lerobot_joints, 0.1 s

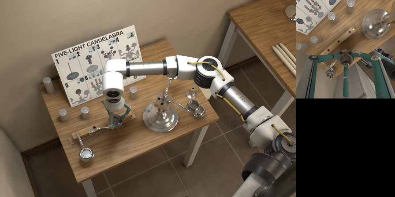R joints 91 15 -90 63 -92 88 48, 635 8 184, 3 -1 -100, -100 0 -3, 40, tips 0 -25 198, 22 13 199, -24 15 199. Torso joints 360. Base. Camera 100 443 1552, 32 -39 -86, -73 -69 4
{"j1.pos": 91.3, "j2.pos": 15.4, "j3.pos": -90.5, "j4.pos": 63.5, "j5.pos": -92.2, "j6.pos": 88.5, "j7.pos": 47.8, "grip.pos": 23, "thumb_x.pos": 0.0, "thumb_y.pos": -25.4, "thumb_z.pos": 198.2, "index_x.pos": 22.1, "index_y.pos": 13.1, "index_z.pos": 198.6, "middle_x.pos": -24.2, "middle_y.pos": 14.9, "middle_z.pos": 199.4, "t1.pos": 360.2, "forward.pos": 0.0, "left.pos": 0.0, "turn_left.pos": 0.0}

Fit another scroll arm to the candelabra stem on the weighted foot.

{"j1.pos": 92.8, "j2.pos": 18.9, "j3.pos": -90.0, "j4.pos": 64.6, "j5.pos": -91.4, "j6.pos": 89.6, "j7.pos": 20.8, "grip.pos": 15, "thumb_x.pos": 0.0, "thumb_y.pos": -5.9, "thumb_z.pos": 192.4, "index_x.pos": -2.5, "index_y.pos": -1.3, "index_z.pos": 189.6, "middle_x.pos": 4.0, "middle_y.pos": -3.5, "middle_z.pos": 188.5, "t1.pos": 360.2, "forward.pos": 0.0, "left.pos": -0.1, "turn_left.pos": 0.0}
